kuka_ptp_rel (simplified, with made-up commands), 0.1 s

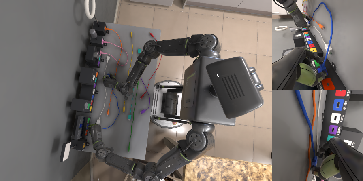R joints 54 8 -88 73 -6 -86 37, 567 -83 12, 32 -75 -59, 92 39 0, 17, tips 15 25 124, 15 70 126, 6 44 74, -9 40 66, -21 39 59. L joints 45 47 -53 66 120 -42 -137, 621 283 56, 79 -10 -61, 14 99 1, 6, tips 24 -32 124, 29 -60 125, 6 -45 62, -10 -42 56, -22 -42 51. Torso joints 444. Base. Camera 340 145 1131, 2 -14 -99, -99 -15 1

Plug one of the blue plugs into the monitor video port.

R: GRIP(16.3)
L: PTP_REL {A1 -0.07, A2 -0.11, A3 0.05, A4 -0.16, A5 0.01, A6 -0.01, A7 -0.16}
L: GRIP(0.0)
L: SET_thumb({thumb_x 1.5, thumb_y -7.7, thumb_z -5.4})
L: SET_index({index_x 0.9, index_y 5.9, index_z -4.6})
